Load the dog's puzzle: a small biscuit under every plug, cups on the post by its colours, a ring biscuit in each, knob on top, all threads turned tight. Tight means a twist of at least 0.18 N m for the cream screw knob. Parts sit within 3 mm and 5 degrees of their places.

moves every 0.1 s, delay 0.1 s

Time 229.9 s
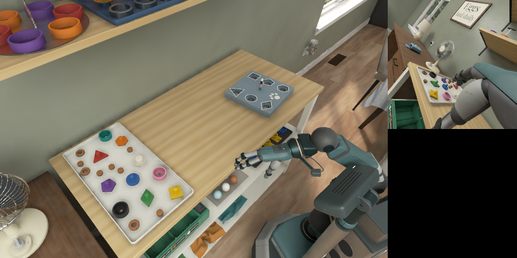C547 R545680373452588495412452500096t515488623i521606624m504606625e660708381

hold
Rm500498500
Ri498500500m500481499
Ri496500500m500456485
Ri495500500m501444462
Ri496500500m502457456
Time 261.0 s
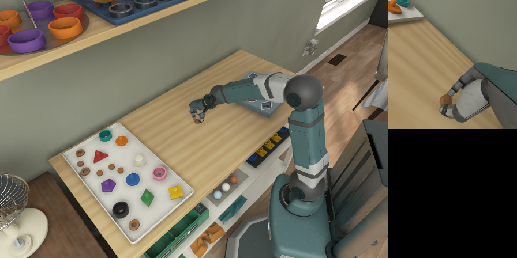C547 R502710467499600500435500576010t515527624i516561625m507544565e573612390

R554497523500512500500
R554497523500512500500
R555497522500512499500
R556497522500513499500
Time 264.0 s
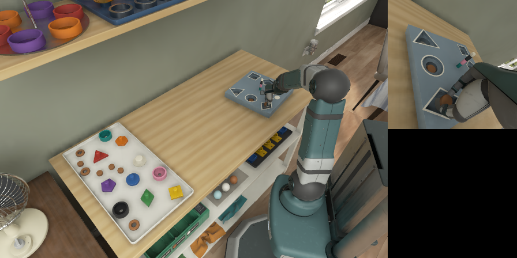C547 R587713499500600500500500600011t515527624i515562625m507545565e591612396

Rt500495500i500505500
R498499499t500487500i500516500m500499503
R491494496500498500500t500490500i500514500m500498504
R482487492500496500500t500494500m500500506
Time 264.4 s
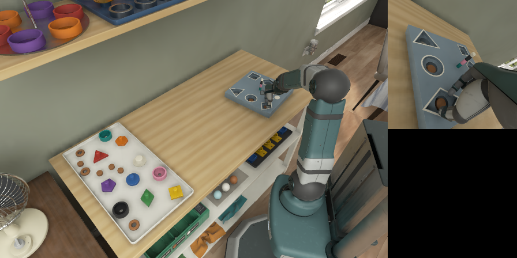C547 R587713499500600500499500600019t515522624i515568625m507543566e591611396

R469486486500493500500m499501506
R457490480500490500500
R450493478500488500500
R447496477500487500500
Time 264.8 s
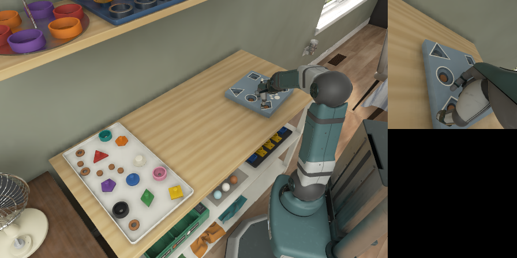C547 R575708493500600500489500599030t515516624i515578625m506543573e589610390

R446498478500487500500m500500501
R445499477499487500500
R445499477499487501500
R445499476500487501500
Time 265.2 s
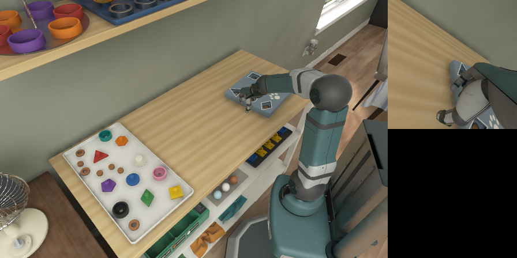C547 R553707484501600500470500596030t515516624i515578625m506543574e587608384

R445499476500487501500
R446500476500487501500
R445500475499487500500
R445500474499487500500
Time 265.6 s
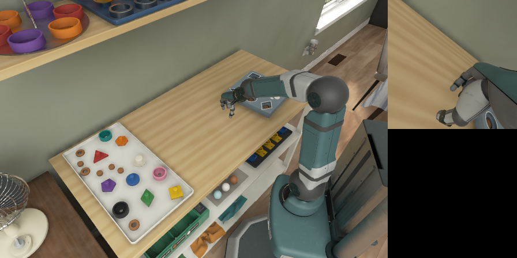C547 R532706474500600501453500588030t515516624i515578625m506543574e584608383

R445500474500487501500
R446500474500487501500
R446500474500488501500
R446500473500488501500
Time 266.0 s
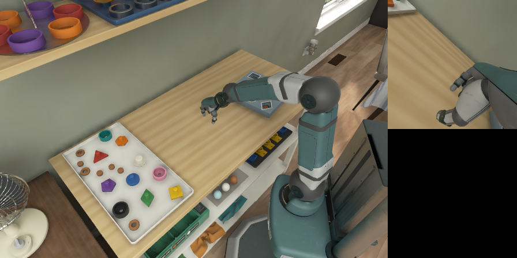C547 R510706464501600500436500577030t515516624i515578625m506543574e579609384

R446499472500488500500
R447499472500488500500
R448500472500489501500
R448500471500490501500
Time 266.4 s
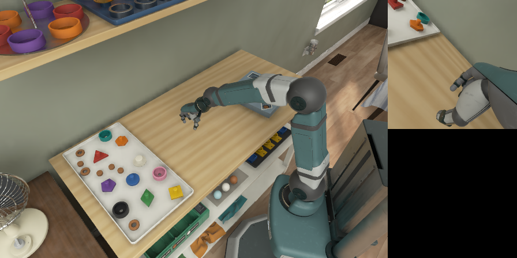C547 R488706453501600500424500564030t515516624i515578625m506543574e571611386

R448500471499490501500
R448500470500490500500
R449500470500490500500
R449499470500491501500
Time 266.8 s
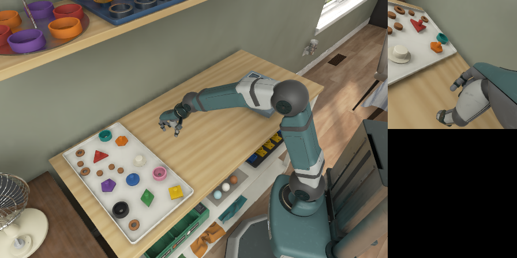C547 R467706441501600500415500552030t515516624i515578625m506543574e561615387

R450499470500492501500
R451500470500492501500
R451500470500492501500
R451500469500492500500
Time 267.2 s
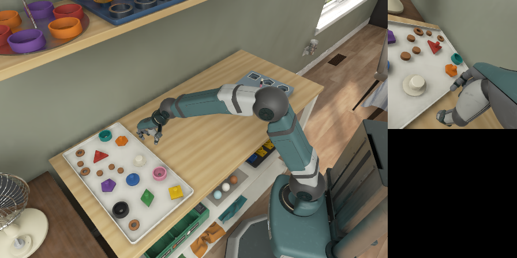C547 R446705429500600500408500540030t515516624i515578625m506543574e549621387

R451500469500492500500
R452501470500493501500
R452502471500494501500
R452504471500494501500
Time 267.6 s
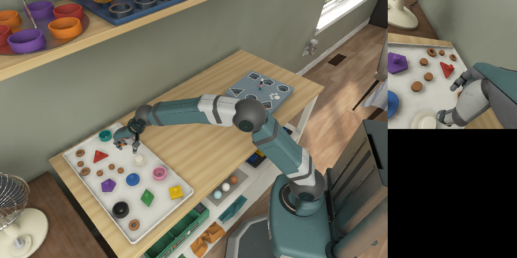C547 R425705416501600500404501529030t515516624i515578625m506543574e535631386

R453506472500494501500
R456507474500495501500
R465508480500496501500
R476508486500497501500
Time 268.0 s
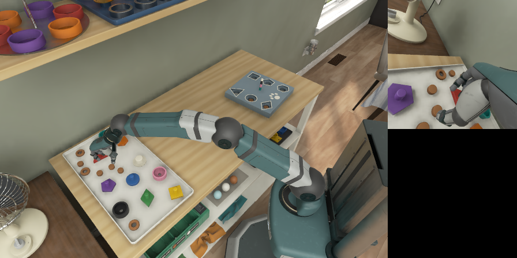C547 R405708405501600500402501521030t515516624i515578625m506543574e520648384

R488504492
hold
hold
hold
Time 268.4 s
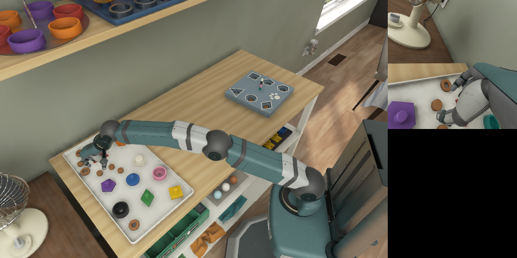C547 R399710401500600500402500518030t515516624i515578625m506543574e515658383

R499508501t500505500i500495500
R499516501
R499520501
R499519501t500504500i500496500
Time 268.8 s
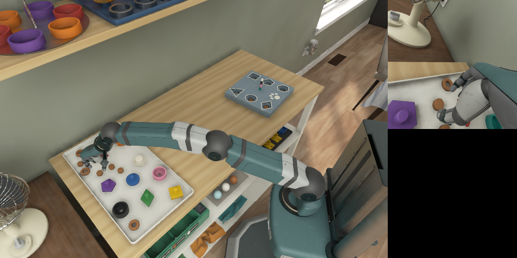C547 R398713401500600500402500518026t515519624i515575625m506543574e514659383

R500515501t500504500i500496500
R500511500
Rt500504500i500496500
Rt500504500i500496500
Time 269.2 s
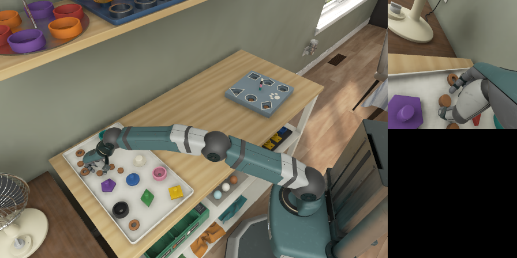C547 R398720401500600500402500518019t515523624i516571625m506543574e514660383

Rt500504500
Rt500504500i500496500
Rt499504500i499496500
Rt499504500i499496500
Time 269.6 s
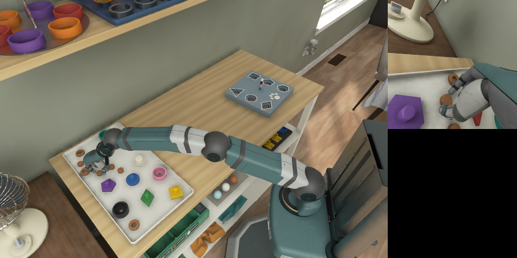C547 R398720401500600500402500518013t515527624i516567625m506543574e514660383

Rt500504500i500496500
Rt500501500i500499500
Rt501504499i501495499m500500498
Rt501506498i501494498m500500497
R501499501t501508498i501492498
R505491505500501500500m500500497
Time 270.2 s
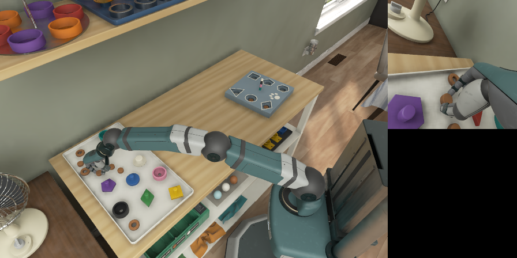C547 R398720401500600500402500518009t515530624i516564625m506543572e514660383

R512481510500502500500m500500497
R524478520500504500500m500500497
R534481529500505500500m500500497
R540486535500507500500
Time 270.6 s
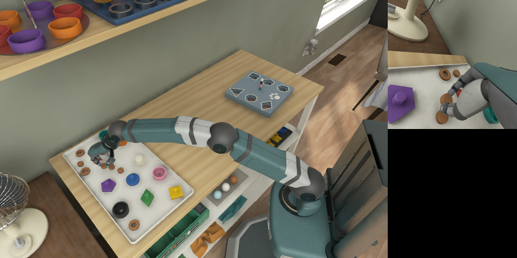C547 R405713407500600500403500523009t515530624i516564625m506544569e518651384

R542491537500507500500m500500497
R543495538500507499500
R543497538500508499500
R543498539500508499500m500501498
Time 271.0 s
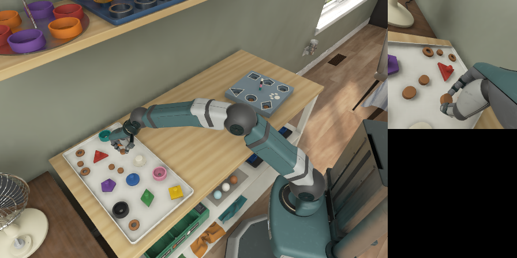C547 R423710423499600500406499533009t515530624i516564625m506544566e531635388

R543499539500508499500
R543499539500509499500
R544499539500509500500
R544498539500509500500
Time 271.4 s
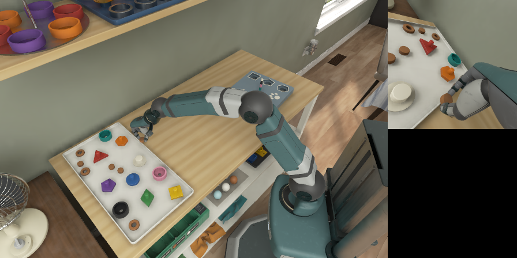C547 R441709439500600500411500545009t515530624i516564625m506545564e542627392

R543498539500509499500
R543499539500510499500
R543499539500510500500
R544498539500510500500
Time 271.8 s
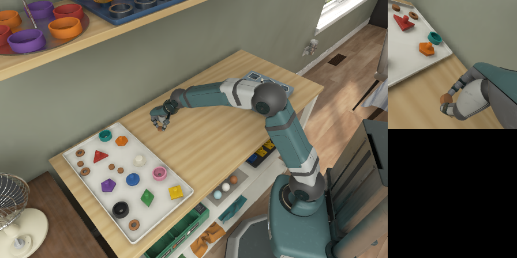C547 R460709455499600500418500557009t515530624i516564625m506545564e551622395

R544499539500510499500
R544499539500510499500
R544499539500510500500
R544499539500511500500
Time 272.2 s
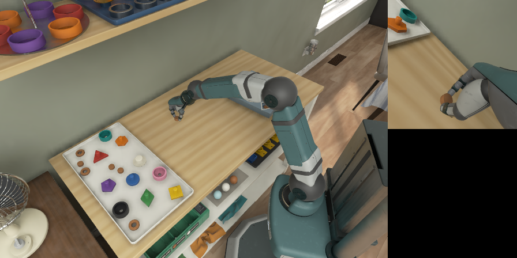C547 R478708471500600500428500569009t515530624i516564625m506545564e559619398

R544499539500511500500
R545499539500510499500
R545499539500510499500
R545499539500511500500
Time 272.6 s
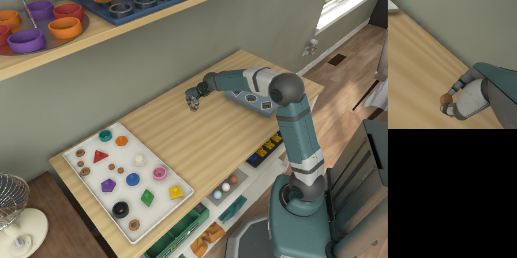C547 R496708487500600500440500580009t515530624i516564625m506545564e565618402

R545499539501511500500
R545498538501510500500
R545498538500510500500
R544499538500510500500
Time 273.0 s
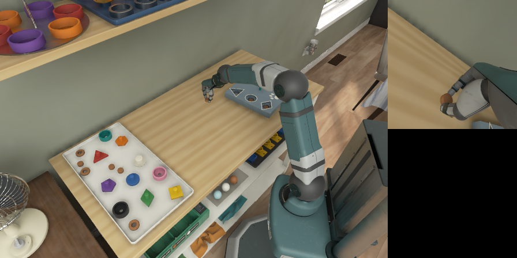C547 R515707503500600500453500588009t515530624i516564625m506545564e570620407

R544500538500509500500
R545499538500509500500
R545499538500509500500
R545498538501509500500
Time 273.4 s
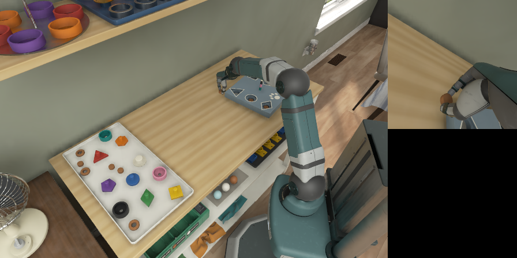C547 R533707520500600499467500594009t515530624i516564625m506545564e574623415

R545498537501509500500
R545499537500508500500
R544500537500508500500
R544499538501508500500
